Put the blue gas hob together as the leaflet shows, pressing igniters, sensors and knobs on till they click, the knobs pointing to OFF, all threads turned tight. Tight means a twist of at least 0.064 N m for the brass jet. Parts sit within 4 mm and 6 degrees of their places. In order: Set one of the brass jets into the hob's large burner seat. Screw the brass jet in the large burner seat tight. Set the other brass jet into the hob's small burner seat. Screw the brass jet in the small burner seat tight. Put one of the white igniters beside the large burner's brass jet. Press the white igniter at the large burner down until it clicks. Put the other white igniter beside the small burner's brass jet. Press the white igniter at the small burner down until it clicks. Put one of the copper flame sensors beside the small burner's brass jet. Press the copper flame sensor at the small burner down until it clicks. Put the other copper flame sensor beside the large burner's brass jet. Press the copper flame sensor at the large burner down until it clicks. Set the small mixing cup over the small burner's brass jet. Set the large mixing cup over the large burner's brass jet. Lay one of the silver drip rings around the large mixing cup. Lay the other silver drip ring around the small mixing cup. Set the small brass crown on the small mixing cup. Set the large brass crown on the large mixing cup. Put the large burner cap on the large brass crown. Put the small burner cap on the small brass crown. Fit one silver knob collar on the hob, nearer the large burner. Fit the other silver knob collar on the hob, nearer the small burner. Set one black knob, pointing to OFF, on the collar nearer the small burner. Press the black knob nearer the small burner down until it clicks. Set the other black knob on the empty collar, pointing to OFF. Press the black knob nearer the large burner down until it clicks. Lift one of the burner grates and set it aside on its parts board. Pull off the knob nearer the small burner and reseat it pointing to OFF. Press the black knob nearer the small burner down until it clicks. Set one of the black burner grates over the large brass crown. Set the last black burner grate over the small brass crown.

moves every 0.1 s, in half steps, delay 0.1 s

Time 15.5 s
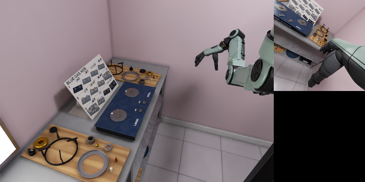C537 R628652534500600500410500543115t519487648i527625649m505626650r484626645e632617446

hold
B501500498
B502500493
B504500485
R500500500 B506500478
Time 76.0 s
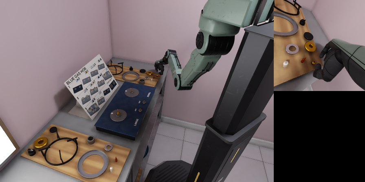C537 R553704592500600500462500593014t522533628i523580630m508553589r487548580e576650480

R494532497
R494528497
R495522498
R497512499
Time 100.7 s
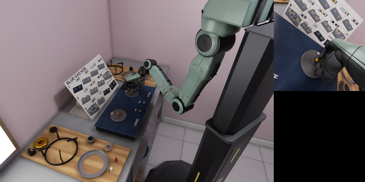C537 R495697519500600500405500531009t521536629i524575631m508552589r487549580e570663445

R502500458
R507500483t505504499
R509500516t502502500
R508500523t500501500
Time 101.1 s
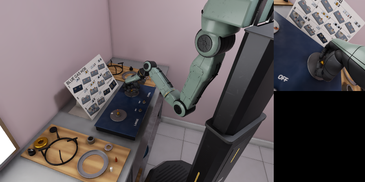C537 R495697515500600500405500531007t523538629i524575631m508552589r487549580e571664442

Rt499499500
hold
hold
hold
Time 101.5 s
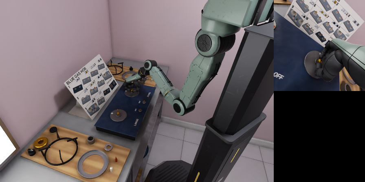C537 R496697516500600500405500531008t522537629i524575631m508552589r487549580e571664443

hold
Rt500503500i500496500
Rt500505500i501495500
Ri501495500
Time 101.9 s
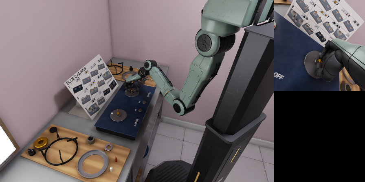C537 R496697517500600499405500531006t522538629i524574631m508552589r487549580e571664443

R500500500t500498500i501495500
Rt501499500i500499500
Rt501501499i500498499m500500499r500500499
Rt500504498i500497498m500500496r500500496
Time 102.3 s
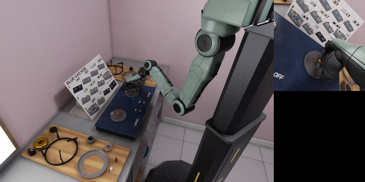C537 R496697517500600500405500531004t522538629i525570631m508552589r487549580e571664443

Rt500503499i500499499
Rt500503499i500498499m500500496r500500496
Rm500500496r500501497
hold
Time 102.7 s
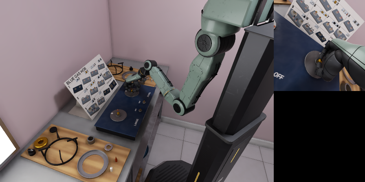C537 R496697517500600500405500531003t522539629i524570630m508553585r487549575e571664443

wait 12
Rt500502499i500499499m500500502r500500501
Rt500497500i500504500m500500503r500500503
Rt499497500i502505500m500500504r500500504
Rt495498500i505503500m500500503
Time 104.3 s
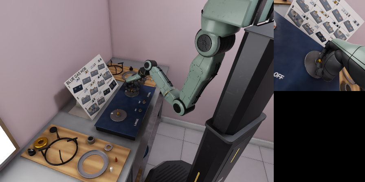C537 R496697517500600500405500531006t522537629i525573630m508552585r487550576e571664443

Rt490500500i509499500m500501503r500500503
Rt488503500i510495500
Rt492504500i507495500m500501502r500500502
Rt498506500i502494500m500500502
